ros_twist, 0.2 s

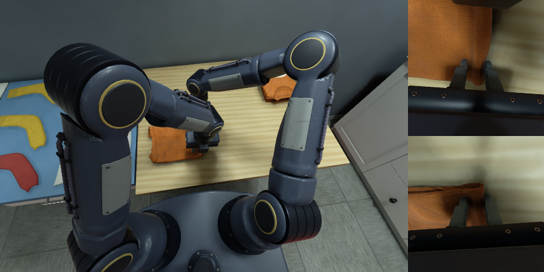R 459 -30 20, -6 14 -99, 0 -99 -14, 27. L 346 -34 20, 11 14 -98, 0 -99 -14, 27. Base. Camera 39 -11 654, 49 -7 -87, -15 -99 0

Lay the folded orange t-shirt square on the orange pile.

right_twist: {linear: {x: 0.001, y: 0.013, z: 0.001}, angular: {x: -0.01, y: 0.00, z: -0.04}}
right_gripper: {position: 0.024}
left_twist: {linear: {x: -0.003, y: 0.009, z: 0.001}, angular: {x: 0.00, y: -0.01, z: 0.00}}
left_gripper: {position: 0.024}
cmd_vel: {linear: {x: 0.000, y: 0.000}, angular: {z: 0.00}}
